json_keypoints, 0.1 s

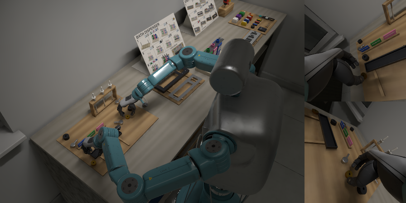R 601 -52 48, 0 0 -100, 91 40 0, 35, tips 15 22 124, 24 72 125, 7 72 125. L 600 267 94, -1 0 -100, -99 -12 1, 36, tips 15 -21 124, 24 -72 125, 6 -73 125. Base. Camera 69 767 1139, 29 -63 -72, -91 -42 1
{"right": {"points": [601.1, -52.3, 168.0, 575.7, -62.9, 48.1, 625.7, -40.8, 48.0], "thumb": [15.3, 22.1, 123.9], "index": [23.9, 71.9, 125.5], "middle": [6.7, 71.6, 125.1]}, "left": {"points": [601.2, 266.3, 214.0, 572.5, 263.3, 94.2, 628.1, 270.0, 93.8], "thumb": [15.3, -21.4, 124.1], "index": [23.8, -72.2, 125.1], "middle": [6.4, -72.5, 124.9]}, "base": [0.0, 0.0, 0.000]}

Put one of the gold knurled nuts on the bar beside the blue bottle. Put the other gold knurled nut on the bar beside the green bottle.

{"right": {"points": [600.7, -52.2, 168.5, 575.8, -64.0, 48.6, 625.6, -41.5, 48.4], "thumb": [14.6, 22.2, 123.9], "index": [23.9, 71.7, 124.7]}, "left": {"points": [605.7, 278.3, 192.0, 579.3, 274.5, 72.0, 632.1, 283.7, 72.0], "thumb": [15.3, -25.4, 124.1], "index": [23.8, -70.2, 125.1], "middle": [6.4, -70.5, 124.9]}, "base": [0.0, -0.2, 0.000]}
